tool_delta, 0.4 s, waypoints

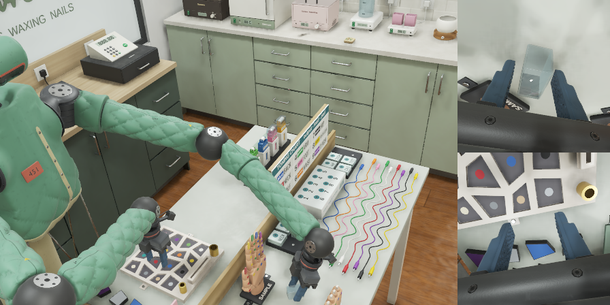R -330 1124 1042, 0 100 0, 86 0 -52, 50. L 105 1223 968, -35 93 -6, 16 0 -99, 45. Base. Camera 1246, -5 57 82, 100 9 0

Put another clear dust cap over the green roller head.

R500500500500500500500 L500500500500501500476 B500500500
